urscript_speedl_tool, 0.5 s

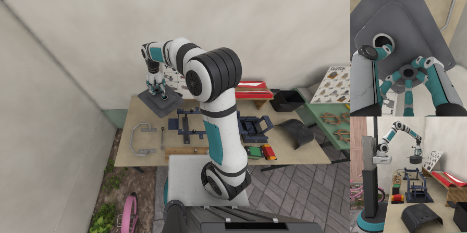R -117 549 558, -1 100 0, -67 -1 74, 62, tips 0 -66 146, 23 -8 146, 14 21 146, -15 21 146, -24 -8 146. Base. Head 0 57. Camera 906, 0 84 54, 100 0 0

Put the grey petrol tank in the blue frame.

speedl(in_tool([-0.005, 0.001, -0.001, 0.02, 0.00, 0.04]), a=5)
rq_move(178)
set_thumb([0.000, 0.000, 0.000])
set_index([0.000, 0.000, 0.000])
set_middle([0.000, 0.000, 0.000])
set_ring([0.000, 0.000, 0.000])
set_little([0.000, 0.000, 0.000])
set_base([0.000, 0.000, 0.000])
set_head([0.00, 0.00])
